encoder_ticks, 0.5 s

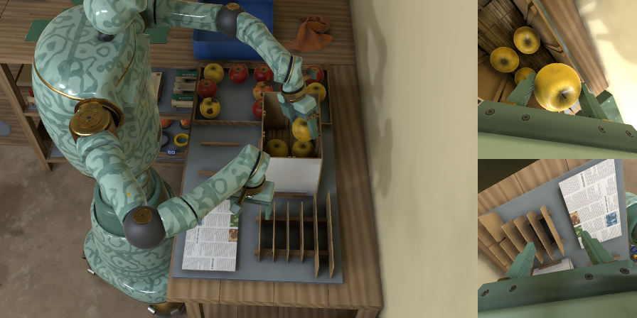R joints 99 63 -93 109 124 -107 0, 449 -319 203, -1 1 -100, -99 17 1, 78. L joints 95 -1 -81 62 103 -98 -46, 592 -64 246, 28 -16 -95, 63 -72 30, 70. Torso joints 339. Base. Camera 483 -1120 1454, -5 61 -79, 100 5 -2
3169,2767,986,3292,3464,835,2045,78,3125,2041,1130,2754,3225,938,1524,70,339,0,0,2048

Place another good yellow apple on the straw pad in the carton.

3169,2767,986,3293,3464,836,2044,78,3122,2024,1128,2738,3210,948,1521,67,339,0,0,2048
